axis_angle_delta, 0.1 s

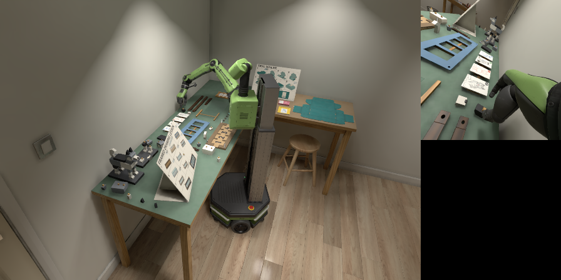R 490 -416 68, -3 8 -100, 54 84 5, 20, tips 15 22 124, 15 71 126, 6 43 74, -10 40 66. Base. Camera 306 1567 1072, -2 -82 -57, -100 2 2

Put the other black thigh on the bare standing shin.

position: 0.2 -0.2 -0.6; rotation: -0.83 -0.52 -0.21 1.2; gripper: 2.0; thumb: 0.0 0.0 0.0; index: 0.0 0.0 0.0; middle: 0.0 0.0 0.0; ring: 0.0 0.0 0.0
base: 0.0 0.0 0.0
